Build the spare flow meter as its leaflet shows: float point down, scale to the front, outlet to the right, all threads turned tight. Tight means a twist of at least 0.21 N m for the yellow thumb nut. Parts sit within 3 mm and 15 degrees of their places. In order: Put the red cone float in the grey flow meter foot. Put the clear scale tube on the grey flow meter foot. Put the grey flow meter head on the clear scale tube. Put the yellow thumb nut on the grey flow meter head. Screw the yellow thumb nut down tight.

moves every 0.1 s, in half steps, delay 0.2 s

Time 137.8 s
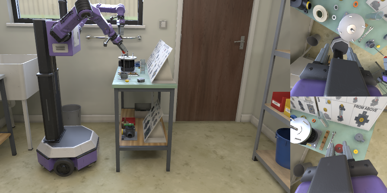C518 R462562716555576534553500415028e409488623 L445537801500600500539500408060e368482833

hold
hold
hold
R498536500
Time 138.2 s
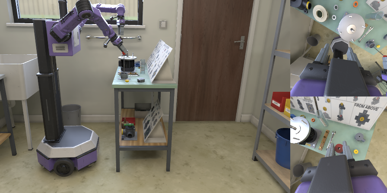C518 R462564716555576534553500415028e410489624 L445537801500600500539500408060e368482833

R500572500e529538510
R500604500e541556513
R500608500e543566513
R500606500
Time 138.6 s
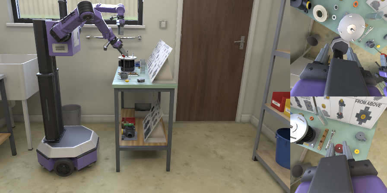C518 R462574716555576534553500415028e414494625 L445537801500600500539500408060e368482833

R498606500
R498606500
R500602500
R500578500
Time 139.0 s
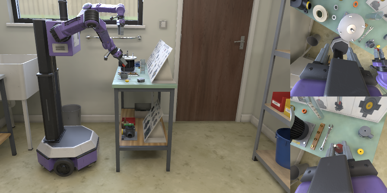C518 R462593716555576534553500415028e420505628 L445537801500600500539500408060e368482833

R500550500
R498522500
R500508500
hold
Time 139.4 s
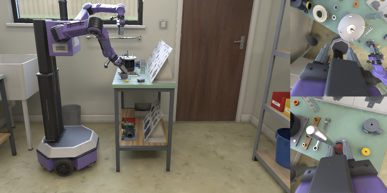C518 R462603716555576534553500415028e423513629 L445537801500600500539500408060e368482833

hold
hold
R500500500500500502514
hold
hold
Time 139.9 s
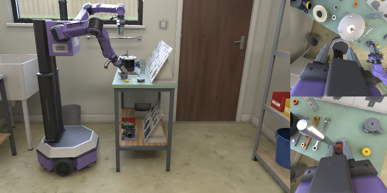C518 R462604716555576534553500415030e423513630 L445537801500600500539500408060e368482833

hold
R498492498
R495458492
R491420485500498500500
R501390492500494500500
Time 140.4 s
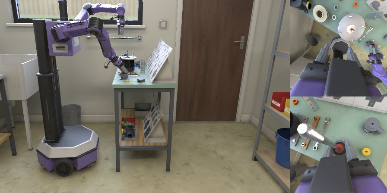C518 R461602716555576534553500415042e423512629 L445537801500600500539500408060e368482833

R514384505498488502528
R534388527496486504500
R549400546496484504500e481430535
R559414565498484504500e498454552
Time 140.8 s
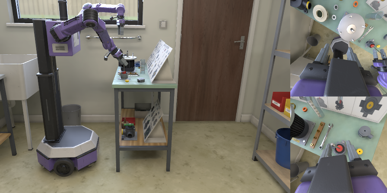C518 R463583716552577536557500418070e416497627 L445537801500600500539500408060e368482833

R565430577498484504500e512478561
R568448587498484504500e525498574
R569464595498484502500e534520581
R569482601498484502500e540540585
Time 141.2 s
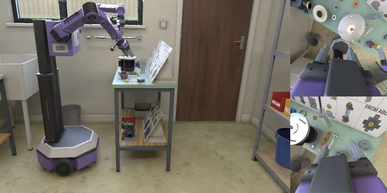C518 R474570728547579540565500424070e418491637 L445537801500600500539500408060e368482833

R567496603498484502500e542554589
R563510605498484502500e539568595
R561522605498484502500
R555536602498486502500
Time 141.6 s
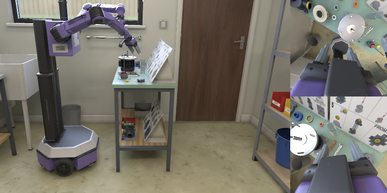C518 R486568746541581542572500431070e424500652 L445537801500600500539500408060e368482833

R549546596498486502500
R540550579
R532548558500494500500
R520532532
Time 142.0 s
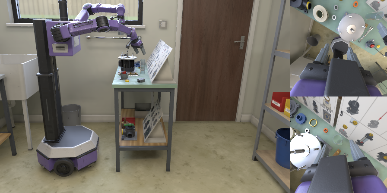C518 R495576765535582545578500437070e427514672 L445537801500600500539500408060e368482833

hold
hold
R500502496
hold
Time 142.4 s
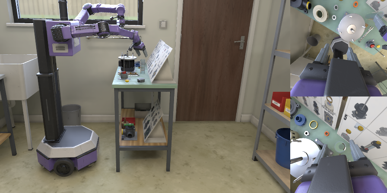C518 R497579768535582545578500438070e426520678 L445537801500600500539500408060e368482833

R500508498
R500534500
R500564500
R500574500
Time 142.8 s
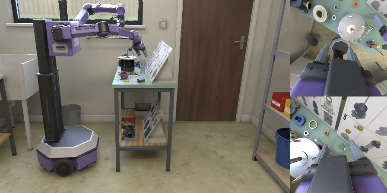C518 R497580768536582545578500438070e426520678 L445537801500600500539500408060e368482833

R500560500
R500534498e500526502 Le500500500
R500514498
hold
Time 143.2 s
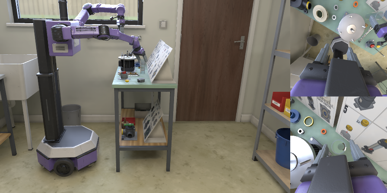C518 R497591768535582545578500438070e426526680 L445537801500600500539500408060e368482833

hold
hold
R500500500500500500460
R500500500500500500460
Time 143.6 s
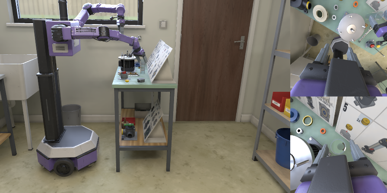C518 R497591767536582545578500438069e426527679 L445537801500600500539500408060e368482833

R500500500500500500460
R500500500500500500490
R498494496500500500490
R491462479500506500490
R483424457500514500500
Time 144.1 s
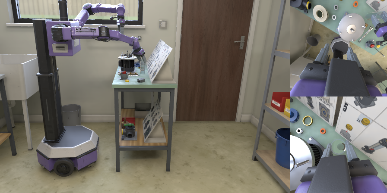C518 R497591767536582545578500438044e426527679 L445537801500600500539500408060e368482833

R470398438500518500500
R461394425500520500500e494384415
R454400422500520502500e484392417
R452404420498520502500e474400420
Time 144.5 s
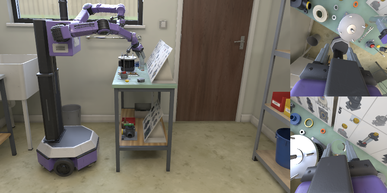C518 R493577759540581542572500431044e427510668 L445537801500600500539500408060e368482833

R448408422498520502500
R446410420498520502500
R442412420500520502500
R438414417500520502500e443424426
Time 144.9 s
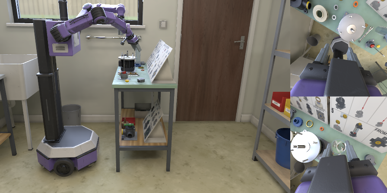C518 R483559743545582536562500422044e421493654 L445537801500600500539500408060e368482833

R434418417500522500500e439434425
R434420417498522500500e433440427
R430426417498520502500
R430434417498518502500
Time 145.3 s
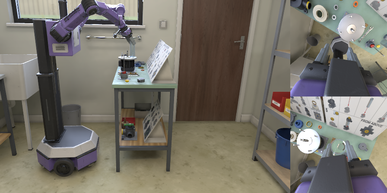C518 R472545729550581530552500414044e411480641 L445537801500600500539500408060e368482833

R435458427
R448486440
R469522464
R487552483500502502500e505510488
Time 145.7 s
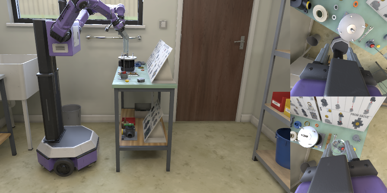C518 R461538717551582527546500411044e399474629 L445537801500600500539500408060e368482833

R496588496e525516510
R500614500e537520521
R498632500e542524529
R498632500e548530534
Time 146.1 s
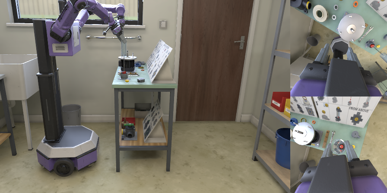C518 R461551716551582526545500411044e402477629 L445537801500600500539500408060e368482833

R498616500e546534529
R498594500e538532523
R498556500
R498526498
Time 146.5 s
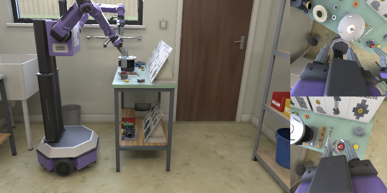C518 R461572716551582526546500411044e410482634 L445537801500600500539500408060e368482833

hold
hold
hold
R502514500
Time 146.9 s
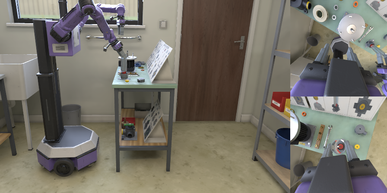C518 R460575715551582526546500411044e411483635 L445537801500600500539500408060e368482833

R502528500
R500534500
R498526500
hold
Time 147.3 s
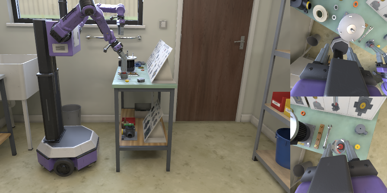C518 R461579715551582526546500411044e413485636 L445537801500600500539500408060e368482833

hold
hold
hold
hold
R500504500
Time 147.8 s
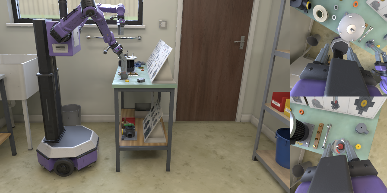C518 R460580715551582526546500411044e413486636 L445537801500600500539500408060e368482833

R500508500
R500512500
R500512500
hold
R500504500
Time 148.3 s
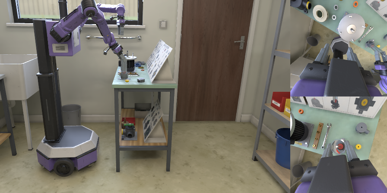C518 R461582716551582526546500411044e414487636 L445537801500600500539500408060e368482833

hold
hold
R500502500500500500520
hold
hold
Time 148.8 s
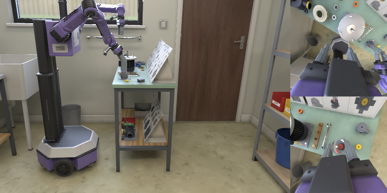C518 R461583716551582526546500411062e414487637 L445537801500600500539500408060e368482833

hold
R510488505498498500500
R527466514496496504500
R553462522491490509500e503492520
